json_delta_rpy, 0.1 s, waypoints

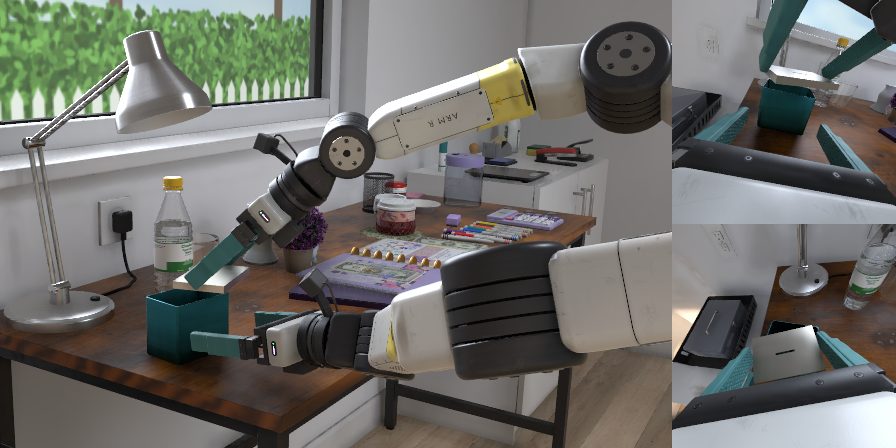R 971 -6 133, 69 21 -70, 29 -96 0, 103. L 923 9 54, 98 -14 -17, -14 -99 0, 110. Camera 242 908 453, 49 -84 -21, -86 -51 3

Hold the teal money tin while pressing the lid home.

{"right": {"position": {"x": 0.3, "y": -0.5, "z": -0.2}, "rotation": {"roll": 0.1, "pitch": 0.0, "yaw": -0.6}, "grip": 0.83}, "left": {"position": {"x": 0.0, "y": 0.4, "z": 0.1}}}
